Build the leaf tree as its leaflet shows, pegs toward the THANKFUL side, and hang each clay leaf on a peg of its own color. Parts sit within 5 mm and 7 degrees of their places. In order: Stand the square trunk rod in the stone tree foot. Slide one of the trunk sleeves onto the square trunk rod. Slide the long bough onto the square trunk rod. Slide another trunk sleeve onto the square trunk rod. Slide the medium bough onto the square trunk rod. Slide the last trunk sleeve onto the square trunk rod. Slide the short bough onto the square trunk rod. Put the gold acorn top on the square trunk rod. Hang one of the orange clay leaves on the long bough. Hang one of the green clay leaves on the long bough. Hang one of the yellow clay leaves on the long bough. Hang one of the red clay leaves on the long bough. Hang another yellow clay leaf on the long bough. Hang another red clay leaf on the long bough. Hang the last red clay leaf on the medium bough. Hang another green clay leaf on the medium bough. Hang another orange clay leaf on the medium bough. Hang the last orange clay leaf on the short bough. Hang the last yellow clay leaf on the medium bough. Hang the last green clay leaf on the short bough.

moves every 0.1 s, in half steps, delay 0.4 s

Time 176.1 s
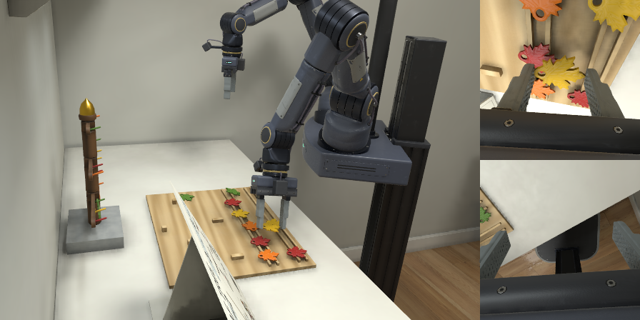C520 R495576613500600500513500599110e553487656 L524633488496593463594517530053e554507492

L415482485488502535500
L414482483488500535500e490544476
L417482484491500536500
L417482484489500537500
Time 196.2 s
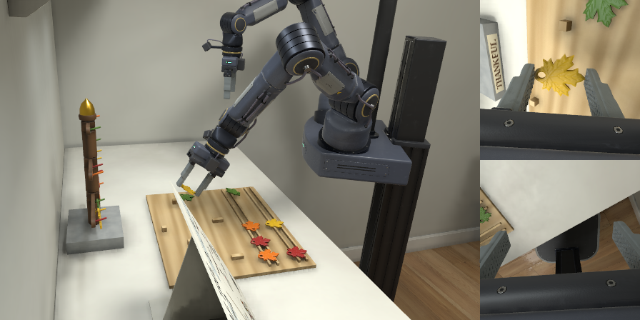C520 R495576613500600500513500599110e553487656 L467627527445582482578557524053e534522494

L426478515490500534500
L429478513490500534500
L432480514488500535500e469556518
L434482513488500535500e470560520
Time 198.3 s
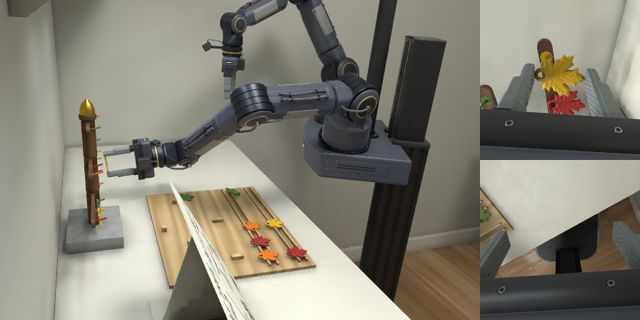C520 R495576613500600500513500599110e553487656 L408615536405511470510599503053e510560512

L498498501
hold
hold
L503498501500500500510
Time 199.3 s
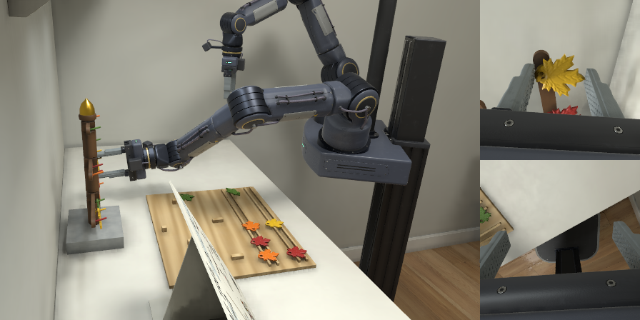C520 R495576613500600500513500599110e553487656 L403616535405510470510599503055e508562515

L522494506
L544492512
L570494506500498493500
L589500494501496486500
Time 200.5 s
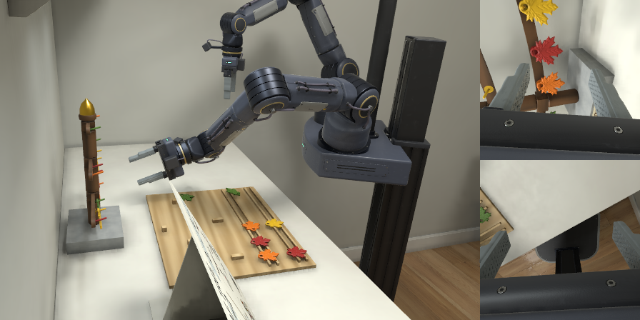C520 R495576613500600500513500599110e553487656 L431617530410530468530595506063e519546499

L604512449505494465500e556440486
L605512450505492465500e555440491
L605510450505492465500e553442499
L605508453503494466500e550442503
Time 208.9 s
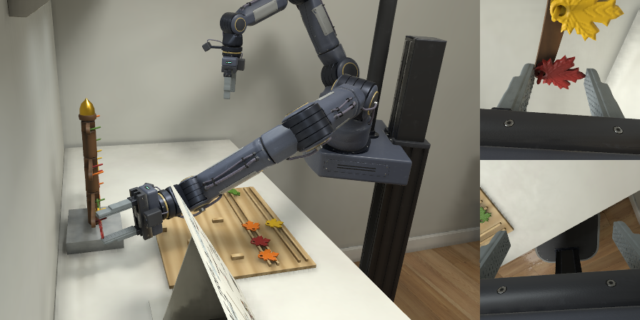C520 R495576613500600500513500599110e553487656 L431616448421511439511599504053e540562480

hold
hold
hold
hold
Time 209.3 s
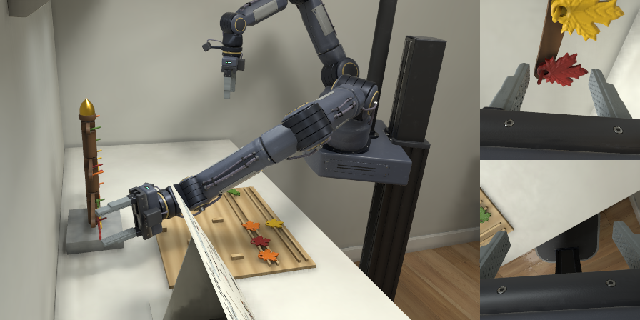C520 R495576613500600500513500599110e553487656 L431616448421511439511599504063e540562480

L520494514
L538494529
L557494539500500493500e535474480
Re496500498 L572500544504500484500e539458480
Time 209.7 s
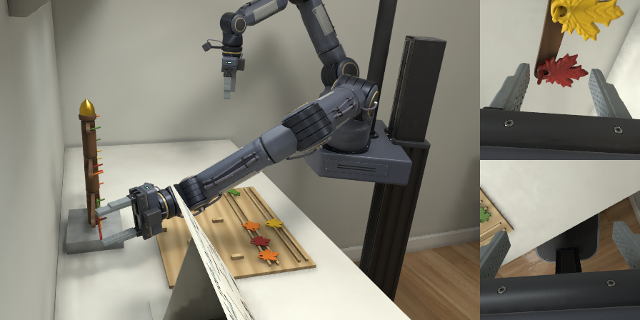C520 R495576613500600500513500599110e553487656 L431616448421511439511599504063e540562480

L574504540508500474500
L570512533510500469500
L569514532510500466500
L569514532511500463500
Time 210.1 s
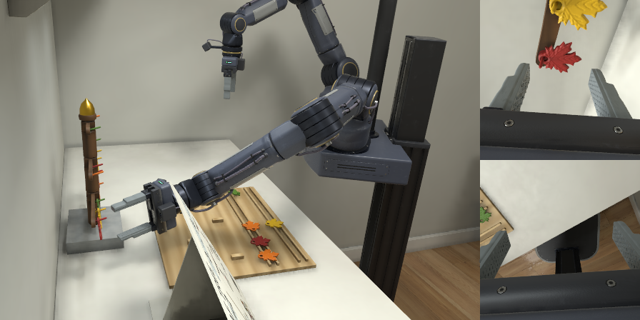C520 R495576613500600500513500599110e553486656 L440615455422514439515599504063e545559477

L569512532511500463500
L568512530512500465500
L570512529512498465500
L572512528511498463500
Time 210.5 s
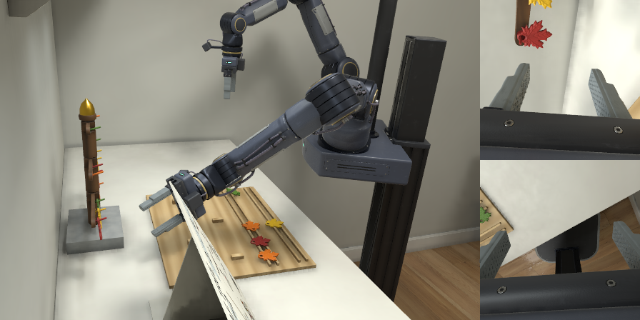C520 R495576613500600500513500599110e553486656 L455618462427536441537592511063e551545475

L570512529511500463500e507444524
L570510529512500465500
L572510528512500465500
L569510527512500465500
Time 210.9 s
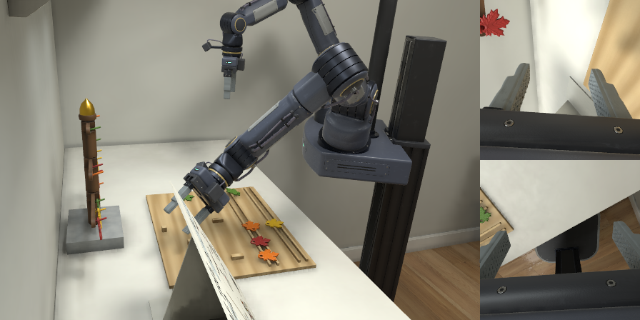C520 R495576613500600500513500599110e553486656 L471621469441559445560578519063e553530478

L572510528511500463500
L571508526511500463500e500466523
L572508528512500465500e503476517
L573508527512498465500e501480513
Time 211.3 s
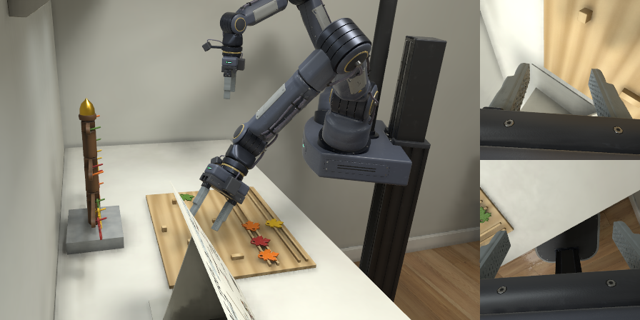C520 R495576613500600500513500599110e553487656 L486624474458577451578558525063e555518484

L572506528511498463500e500486512
L572506528511500463500
L570510524510500466500
L562512519511500471500
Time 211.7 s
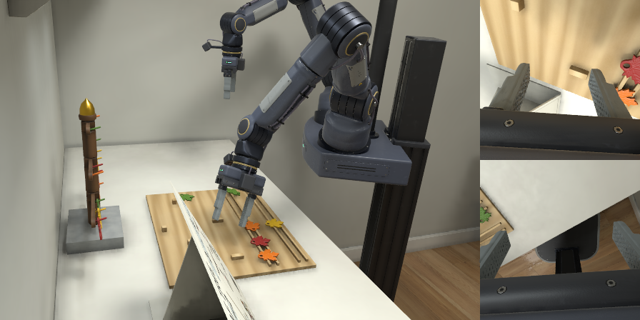C520 R495576613500600500513500599110e553487656 L499626479477588457589537528063e555510489

L542522513507500480500
L519530505
L505520501
L503506501
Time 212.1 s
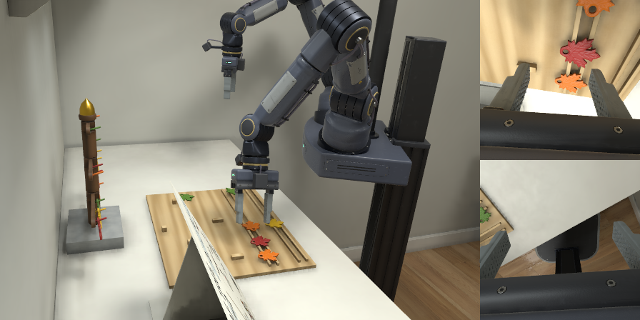C520 R495576613500600500513500599110e553487656 L516628485504594466595507530063e555508491

L503498501500500500500
hold
L501498502
L501500502
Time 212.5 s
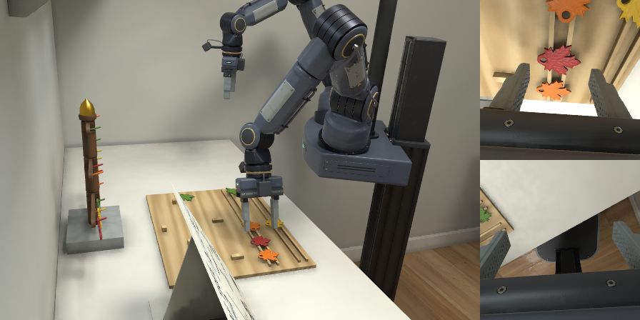C520 R495576613500600500513500599110e553487656 L520633486510594468595500530063e553512489

L502514496
L504528491
L505532488
L504528491
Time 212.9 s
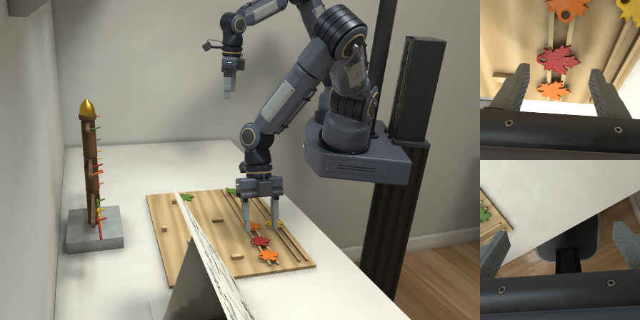C520 R495576613500600500513500599110e553487656 L520633486510594468595500530063e553512489

L504516495
hold
hold
L501498502500500500486
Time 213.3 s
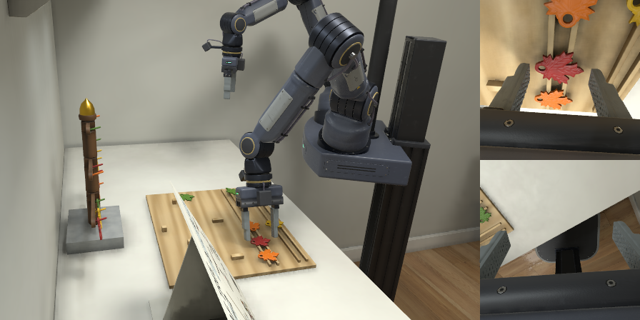C520 R495576613500600500513500599110e553487656 L520638484510594468595500530063e551516487

L501498502
hold
hold
hold
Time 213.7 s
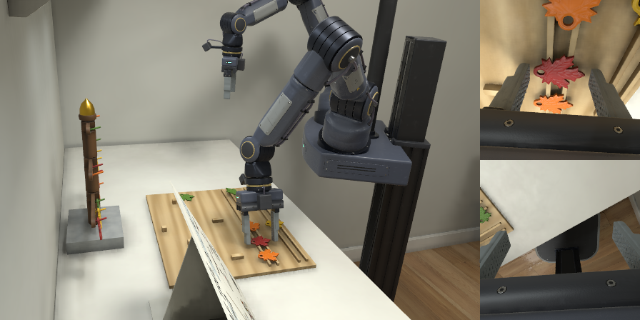C520 R495576613500600500513500599110e553487656 L521640483510594468595500530063e551518486

hold
hold
L503498501500500500494
hold
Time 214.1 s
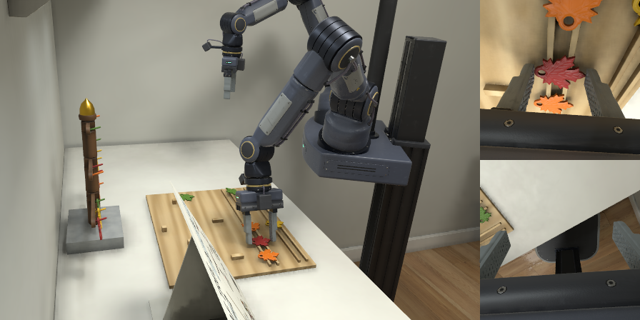C520 R495576613500600500513500599110e553487656 L520640483510594468595500530053e551518486

hold
L501498502
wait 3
L501500502
hold
hold
L499480503e510490501
L492462502498500504500
L469456502495500515500
L444458503492500526500
L432462502490500531500
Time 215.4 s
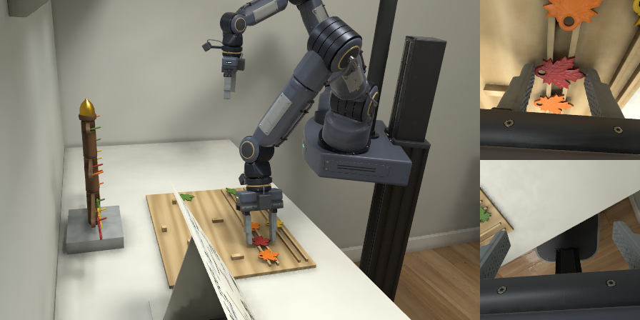C520 R495576613500600500513500599110e553487656 L520640484510594468595500530053e551518486

L428468503490500534500
L426470504490500534500e497500502
L428468503490500534500e496506498
L428468503490500534500
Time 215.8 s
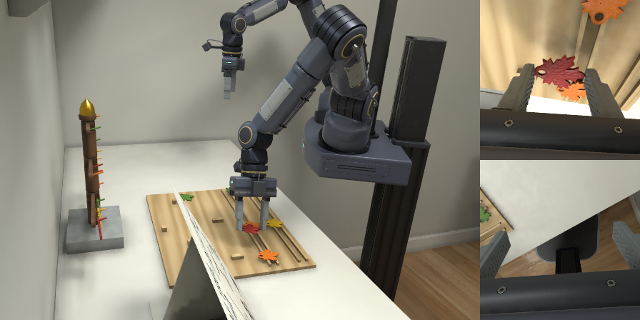C520 R495576613500600500513500599110e553487656 L511631484498593463594514530053e553512489

L426468504488500535500
L428468503488500535500
L428466503490502534500
L429464504490502534500e487528489
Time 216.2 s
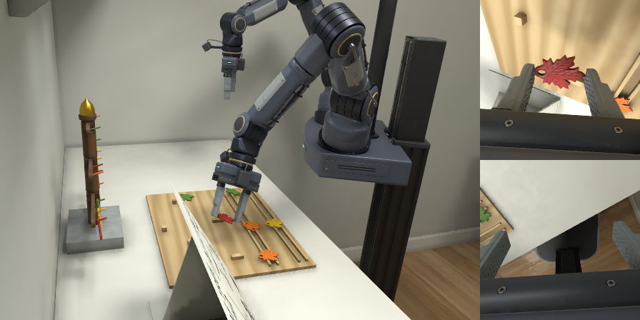C520 R495576613500600500513500599110e553487656 L495625484475587456588539528053e552511490

L429464504488500535500
L428464503489500537500
L428464503489500537500
L429464504490500534500
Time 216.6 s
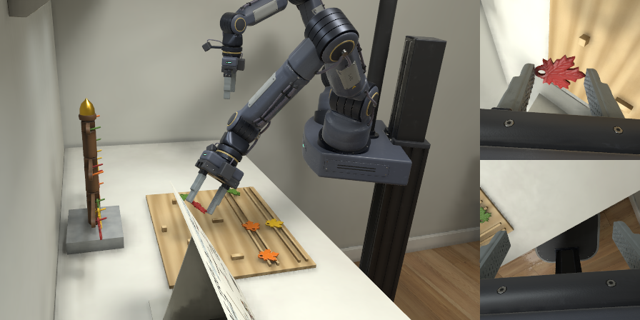C520 R495576613500600500513500599110e553487656 L478618484455574450575562524053e549514490

L431464505489500532500
L431464505490500534500e470546496
L431464505490500534500e470550496
L433464504490500534500
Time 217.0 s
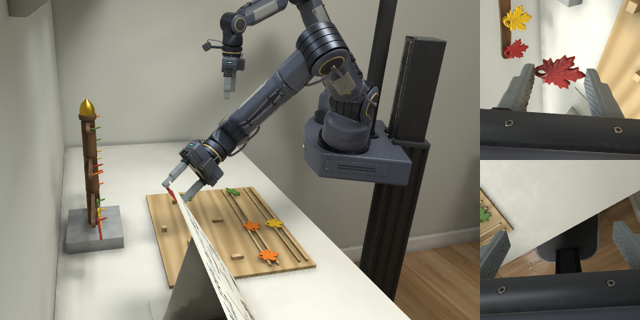C520 R495576613500600500513500599110e553487656 L462611485438555445556581518053e545521488

L434464506488500535500
L434466501489500529500
L434470494492500526500
L448480486494502517500
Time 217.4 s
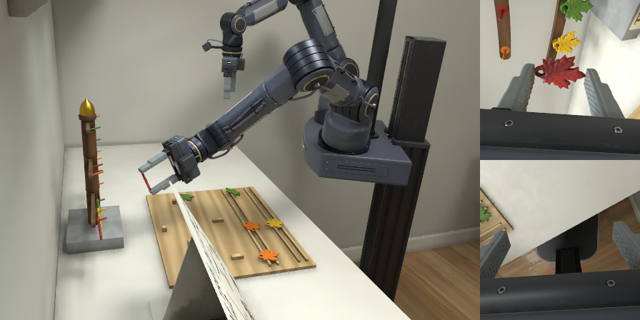C520 R495576613500600500513500599110e553487656 L446603485427533441533594511053e538530487

L469492483
L487496489
hold
hold
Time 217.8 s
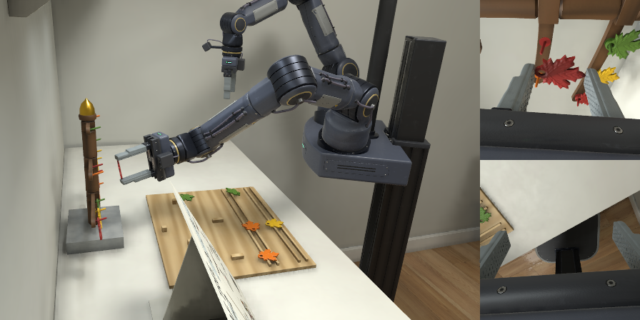C520 R495576613500600500513500599110e553487656 L431597485422513439513599505053e531539490

hold
hold
L492500498
L483504494499498503500
L479504491
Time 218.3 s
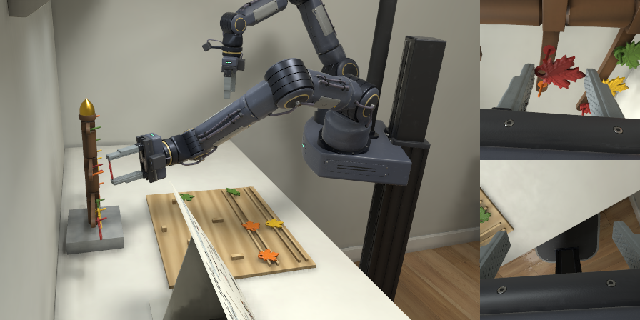C520 R495576613500600500513500599110e553487656 L428596483421512440512599504053e529541490

L480504493
L484502496
L487502498
L493500500
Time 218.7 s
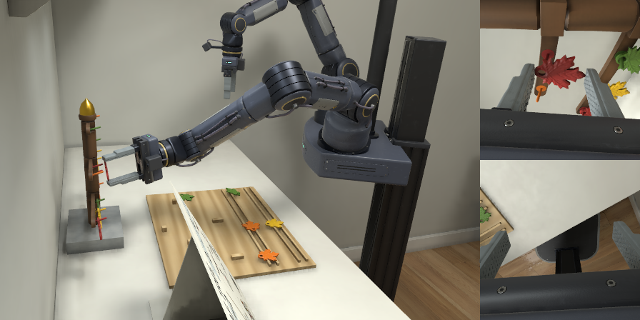C520 R495576613500600500513500599110e553487656 L425597481421511439511599504053e528542491

L500498500
hold
L503496501
hold
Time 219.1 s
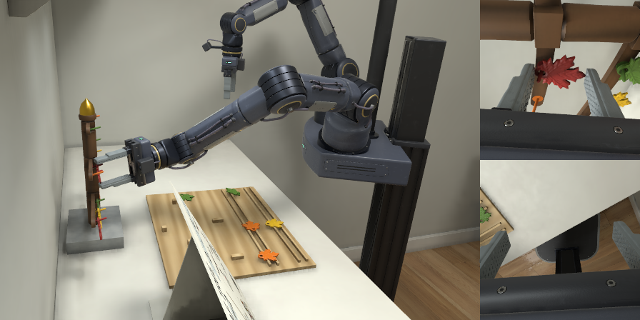C520 R495576613500600500513500599110e553487656 L422598480422511439511599504053e526545492

hold
hold
L503496501
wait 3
L502496503500500500510
hold
hold
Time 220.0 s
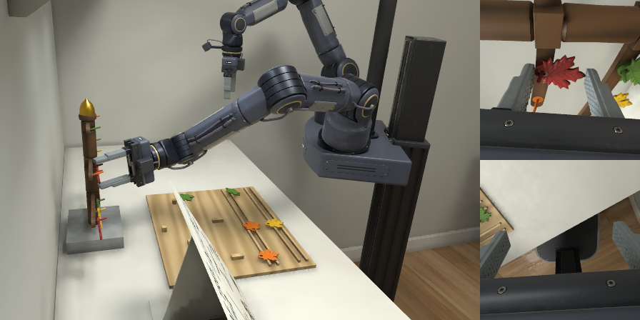C520 R495576613500600500513500599110e553487656 L421598480422511439511599504053e526545492

L503498501
hold
hold
hold
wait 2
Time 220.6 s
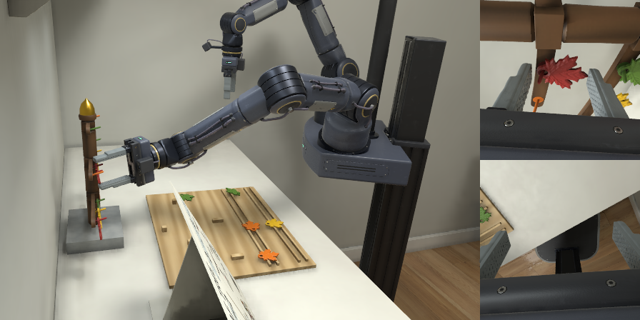C520 R495576613500600500513500599110e553487656 L421598480421511439511599504063e526545492

hold
L520494514
L538492529500500500495
L553496543507496500500
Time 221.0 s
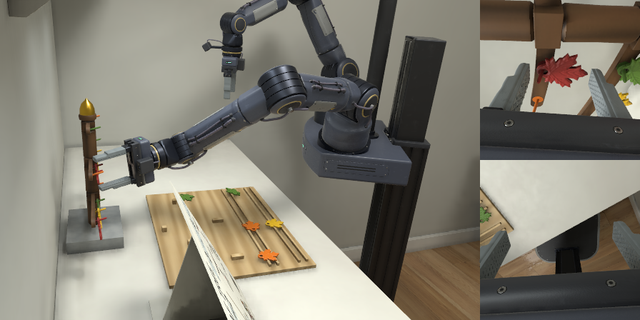C520 R495576613500600500513500599110e553487656 L421598480422511439511599504063e526545492

L562504552517490502500e511492491
L558510548524484502500
L551518540530482499500
L546520540532482500500
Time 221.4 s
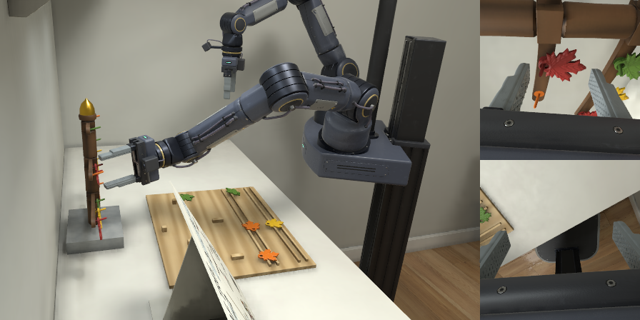C520 R495576613500600500513500599110e553487656 L425598483421511439511599504063e527543492

L546520540532480500500
L545520541532480500500
L545520541531480501500
L546520540531480501500
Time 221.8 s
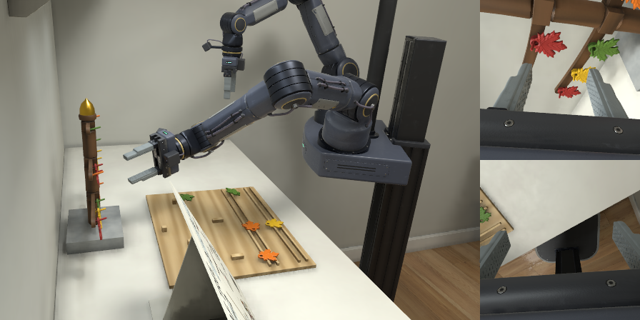C520 R495576613500600500513500599110e553487656 L437600493428522435509597522058e529542490

L546520543532480500500
L546518543532480500500e500524496
L547520545532480500500
L547520542531480501500
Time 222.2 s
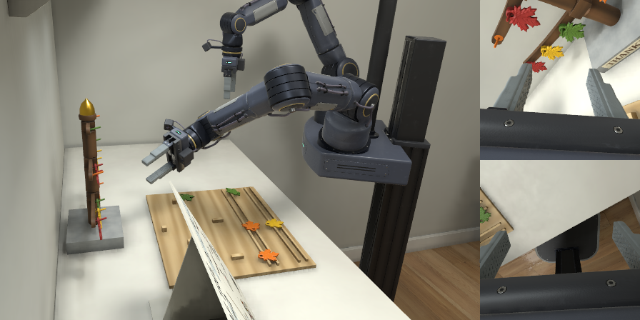C520 R495576613500600500513500599110e553487656 L446604500436536432505590543058e528543490

L548520544532480500500
L548518546532480500500
L550518550532480500500
L551518549531480501500e503532494
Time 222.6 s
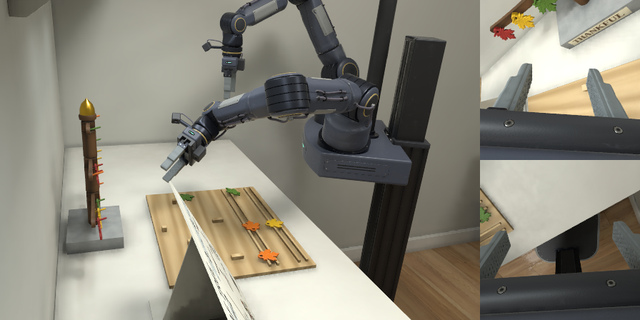C520 R495576613500600500513500599110e553487656 L457610511447555435496575566058e529548489

L551520549531480501500e507538492
L552520551532480500500e506542494
L552518551531480501500e504522495
L553516552531480501500e502504496
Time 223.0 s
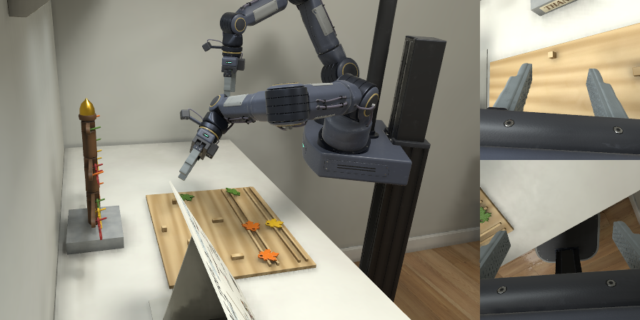C520 R495576613500600500513500599110e553487656 L467614521457570443484556581058e529553488

L554518554532480500500e503512498
L554518554532480500500e509536495
L554516554531480501500
L556516553532480500500
